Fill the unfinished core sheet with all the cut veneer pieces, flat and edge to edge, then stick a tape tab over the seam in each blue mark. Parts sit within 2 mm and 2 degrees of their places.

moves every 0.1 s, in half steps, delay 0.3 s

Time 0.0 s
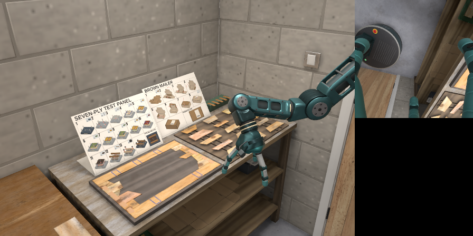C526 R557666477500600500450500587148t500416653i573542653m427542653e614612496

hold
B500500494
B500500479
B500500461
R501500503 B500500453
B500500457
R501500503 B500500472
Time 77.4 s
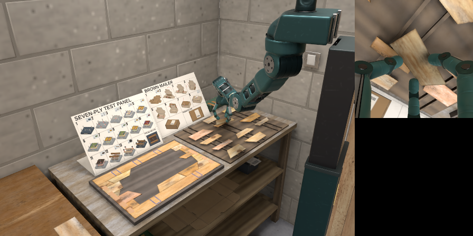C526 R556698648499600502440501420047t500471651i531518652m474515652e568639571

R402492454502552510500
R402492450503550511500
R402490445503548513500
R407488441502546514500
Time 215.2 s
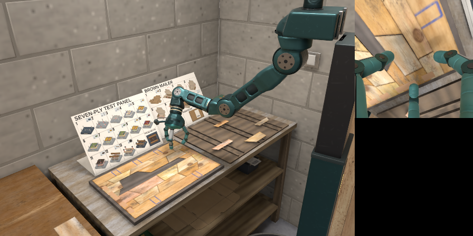C526 R488698583494600499530503595073t500455653i539522653m461522653e551641563

R485480555524450515500t500505498i493496498m507496498
R490480560526444511500t500501500i499499500m501500500
R495482563528442507500t500505500i495497499m505497499
R500486565530444507500t500504500i496498499m504498499
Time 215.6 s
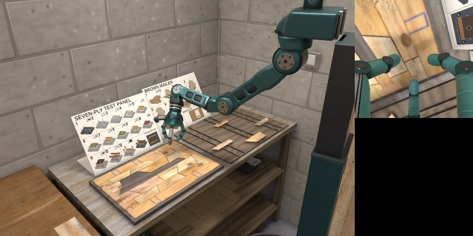C526 R484695589484598507512495599051t500466652i529517652m471517652e549638565

R506488566530444502500t500499500i500500501m500500501
R512490565532444499500t500499500
R517490563531444496500t500499501
R524492562530444493500
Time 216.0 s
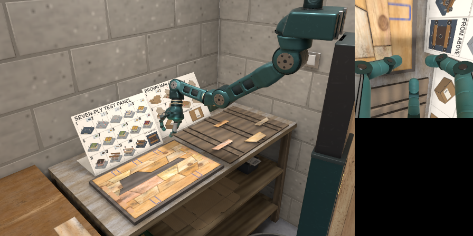C526 R482691605470594518468472590041t500471652i524514651m476514651e546631571

R535494554529442488500
R546500546527444482500
R553500541526444480500
R556500535524444479500
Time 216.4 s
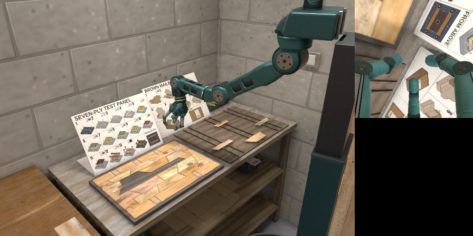C526 R487689619464590525433456560045t500469653i526515653m473515653e547630573

R562502523521444477500
R568506512515444474500
R575508503512446472500
R578510493507446472500
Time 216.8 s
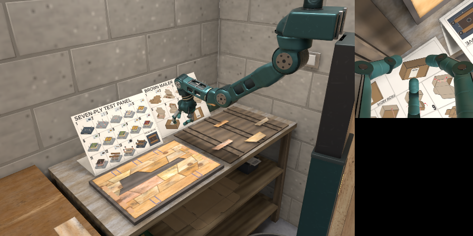C526 R498689628466590527410461519045t500469653i526515653m473515653e552636571

R578510484504446471500
R578510479503446472500
R577512472502444474500
R575514467499444475500
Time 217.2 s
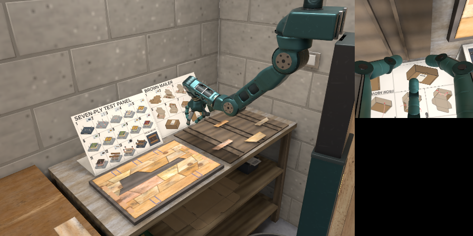C526 R513691628473594522404477482045t500469653i526515653m473515653e559644567

R572518460498444477500
R569520457495442479500
R568522451494442481500
R562522449495444484500
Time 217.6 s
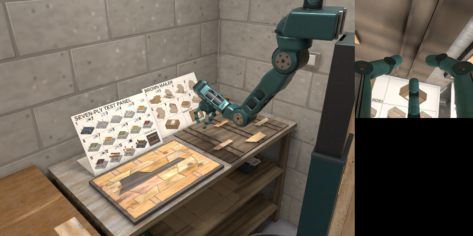C526 R530693622484598514417495444045t500469653i526515653m473515653e569653559

R557526446494448486500
R549528449493454487500
R533528461493468492500
R521526477494484495500
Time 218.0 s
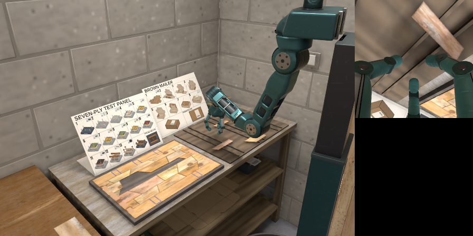C526 R546698611495600505452502412045t500469653i526515653m473515653e585662545

R510516489
hold
R498500499500500500500
hold
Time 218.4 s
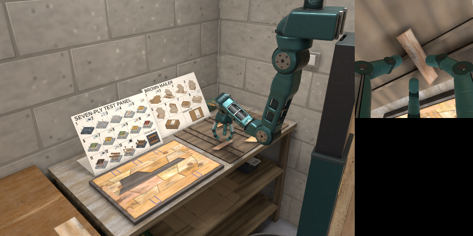C526 R553704603500600500471500404045t500469653i526515653m473515653e591664539

R500500500
hold
R499504502
R499512502
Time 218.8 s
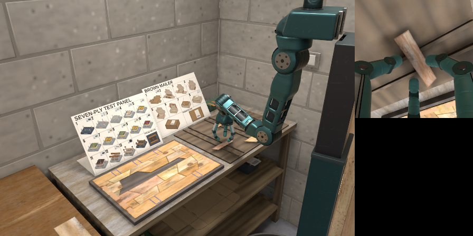C526 R553704603500600500471500404045t500469653i526515653m473515653e591664539

R500518500
R500522500
R500522500
R500518500
